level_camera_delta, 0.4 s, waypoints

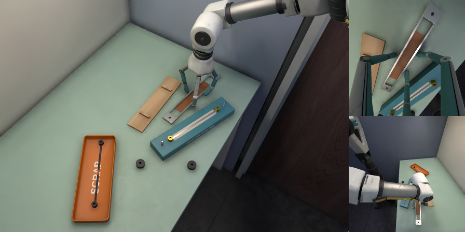R 120 867 702, 0 100 0, 77 0 -64, 64, tips 0 -39 200, 33 20 200, -33 19 199. Base. Camera 881, 4 82 58, 100 -5 0

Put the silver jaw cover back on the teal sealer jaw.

R500499500500500500470t500516502i487491503m513492503 B500500500
